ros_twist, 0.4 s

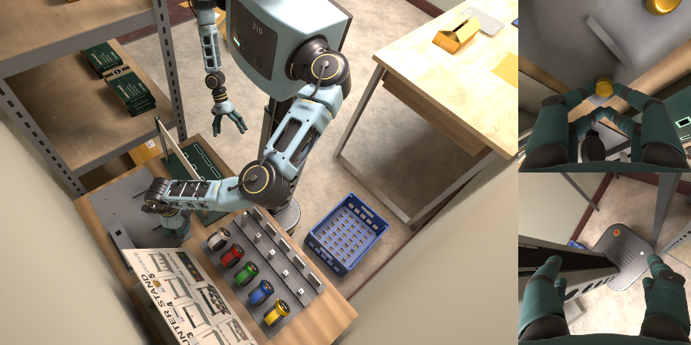R 63 -168 762, 6 61 -79, 63 -64 -45, 112, tips 19 -66 131, 19 66 131, -19 66 131, -19 -66 131. L 457 164 882, -10 10 -99, -70 -72 0, 18, tips 19 17 130, 19 -18 131, -19 -5 126, -19 6 127. Base. Camera 555 580 1880, -36 -39 -85, -82 57 9

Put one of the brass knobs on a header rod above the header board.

right_twist: {linear: {x: 0.000, y: 0.000, z: 0.000}, angular: {x: 0.00, y: 0.00, z: 0.00}}
right_gripper: {position: 0.112}
right_thumb: {thumb_x: 0.000, thumb_y: 0.000, thumb_z: 0.000}
right_index: {index_x: 0.000, index_y: 0.000, index_z: 0.000}
right_middle: {middle_x: 0.000, middle_y: 0.000, middle_z: 0.000}
right_ring: {ring_x: 0.000, ring_y: 0.000, ring_z: 0.000}
left_twist: {linear: {x: 0.000, y: 0.000, z: 0.048}, angular: {x: 0.00, y: 0.00, z: 0.00}}
left_gripper: {position: 0.003}
left_thumb: {thumb_x: 0.000, thumb_y: 0.004, thumb_z: 0.002}
left_index: {index_x: 0.000, index_y: -0.006, index_z: 0.004}
left_middle: {middle_x: 0.000, middle_y: -0.006, middle_z: 0.004}
left_ring: {ring_x: 0.000, ring_y: 0.006, ring_z: 0.003}
cmd_vel: {linear: {x: 0.000, y: 0.000}, angular: {z: 0.000}}
